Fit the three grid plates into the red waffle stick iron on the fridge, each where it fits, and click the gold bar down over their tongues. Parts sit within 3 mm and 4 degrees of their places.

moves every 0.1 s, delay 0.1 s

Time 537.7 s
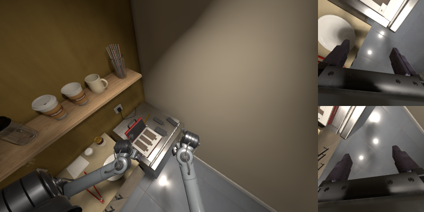C551 R534677299497600502597503524094e539643213 L454692295503600501596498471094e390644245 E536551

hold
B500500496
B500502484
B499503469
B498505455
B498506445
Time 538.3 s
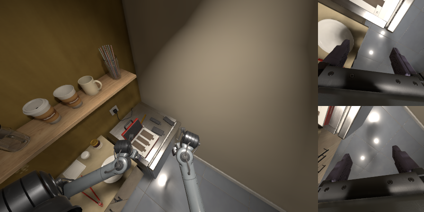C552 R537680297497600502597503522094e540646211 L457695294503600501595498469094e391646243 E536551

B499507436
B499507431
B498507431
B498507434
B498506440
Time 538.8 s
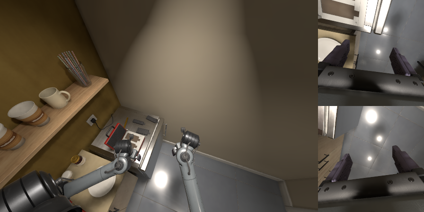C551 R539677296497600502598503522094e541643211 L459691294502600501595498468094e393643244 E536551

B499505449
B499504461
B499503475
B500501489
B500500491
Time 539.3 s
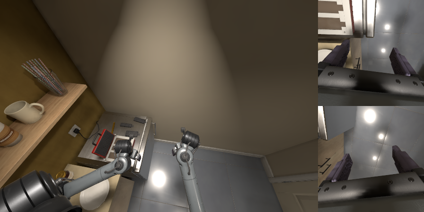C552 R536677299497600502597503524094e540643213 L456692295502600501596498471094e391644245 E536552

B498501480
B497503464
B496505450
B496506440
B495506433
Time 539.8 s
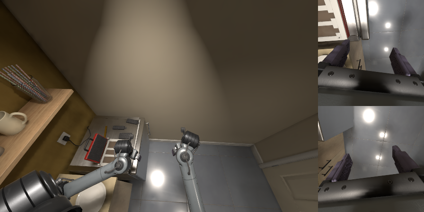C551 R538680298497600502598503522094e540646213 L458695295503600501595498468094e392647245 E536551

B495506430
B495505432
B495505437
B496505446
B497504457
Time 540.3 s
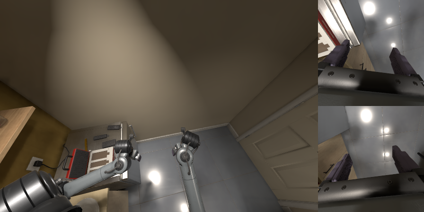C551 R538680297497600502598503522094e541646212 L458695294502600501595498468094e392646244 E536552

B498502470
B499501485
B499501492
B498501484
B497501468
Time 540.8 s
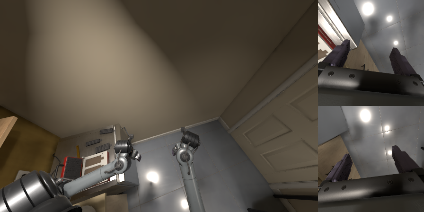C553 R535681301497600502597503524094e540647215 L456696297502600501595498470094e391648247 E536551

B496501454
B494502443
B493503435
B493503431
B493503430
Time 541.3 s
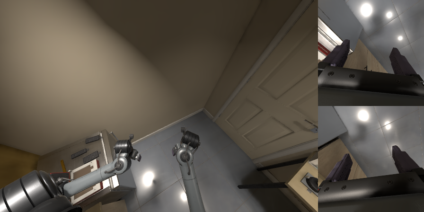C551 R538679297497600502598503521094e540646213 L458694295502600501595498468094e392646245 E536551

B493503434
B494503442
B495502452
B497501465
B498501480
